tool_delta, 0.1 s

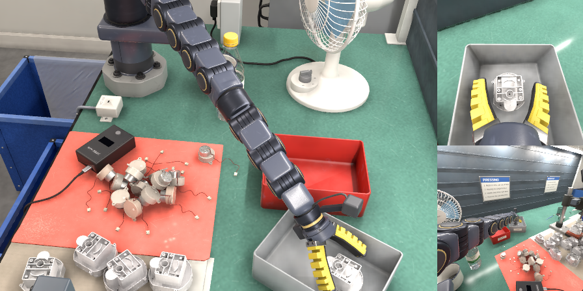R 205 677 434, 55 64 -53, -69 0 -72, 67. Camera 724, 0 68 73, 100 0 0

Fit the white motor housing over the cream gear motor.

R497499504500501499499
